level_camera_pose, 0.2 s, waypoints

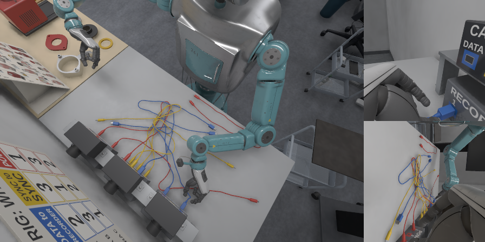R -382 631 511, -22 72 -66, 95 0 -31, 12, tips 16 28 124, 15 66 125, 7 43 74. L 60 754 -31, -47 70 -54, -72 4 69, 11, tips 15 -28 124, 15 -65 125, 6 -44 74. Base. Camera 809, 4 93 37, 100 -4 0
R404658378478572434595500469012t500500500i500500500m500500500 L515689242453570446428504569011t500500500i500500500m500500500 B500500500

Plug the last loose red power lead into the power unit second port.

R404658378478572434595500469011i500499500 L516686246462583459437509577011
